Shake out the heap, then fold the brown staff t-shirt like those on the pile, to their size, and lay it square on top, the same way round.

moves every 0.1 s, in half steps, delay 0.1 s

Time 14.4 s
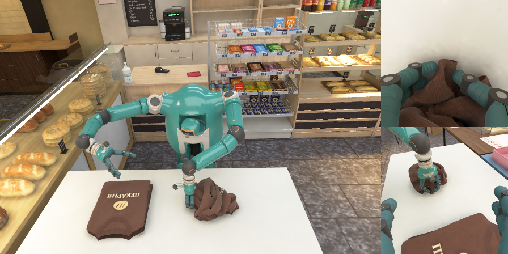C531 R412691488586543472469500405126t500425646i512574647m488574647e361675579 L484757484495600500496500600025t500518645i512483647m488469646e550681521

Lt500496500i500505500
Lt500496500i500505500
Lt500495500i500505500
Lt500495500i500506500
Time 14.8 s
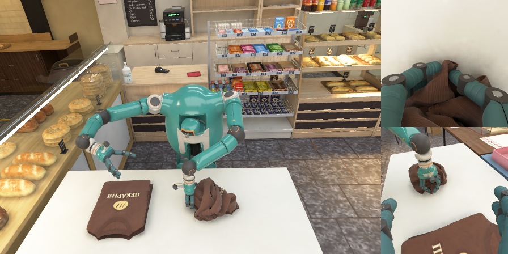C531 R412691488586543472469500405126t500425646i512574647m488574647e361675579 L484757484495600500496500600018t500514645i512488647m488469646e550681521

Lt500495500i500506499
Lt500495500i500507499
Lt500494500i500507499
Lt500494499i500507499
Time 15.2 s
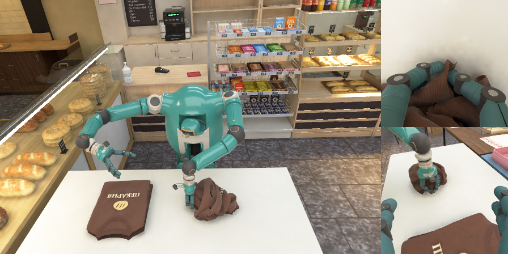C531 R412691488586543472469500405126t500425646i512574647m488574647e361675579 L484756484495600500496500600013t500510646i512492648m488468646e550681521

Lt500497499i500506499
Lt500487494i500512495m500509499
Lt500477488i500519490m500518496
Lt500471481i500525485m500523493
